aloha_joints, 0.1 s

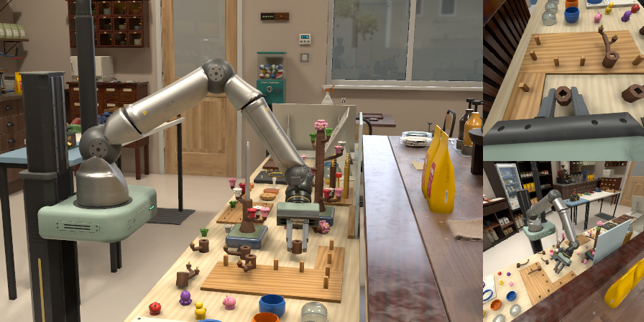R joints -19 54 -14 93 -51 52 -46, 606 -80 38, 7 -76 -65, -100 -10 0, 27. Torso joints 491. Camera 740 -1422 526, -20 96 -19, 98 20 0
[-0.337, 0.940, -0.246, 1.630, -0.899, 0.913, -0.800, 0.24, 0.491]

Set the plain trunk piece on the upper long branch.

[-0.363, 0.860, -0.233, 1.644, -0.860, 1.001, -0.830, 0.00, 0.491]
